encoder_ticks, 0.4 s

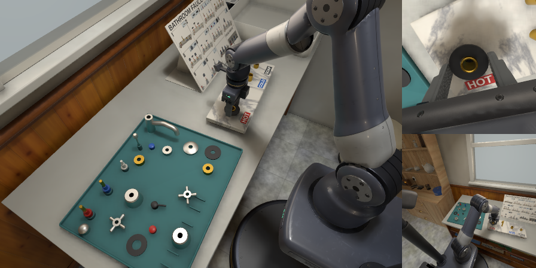R joints 24 42 90 1 47 -25, 474 -181 72, 1 0 -100, 1 -100 0, 57. Torso joints 497. Base. Camera 250 404 749, 31 -50 -81, -86 -51 -2
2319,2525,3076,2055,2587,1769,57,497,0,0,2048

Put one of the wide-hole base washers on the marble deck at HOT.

2320,2539,3079,2055,2570,1768,47,498,0,0,2048
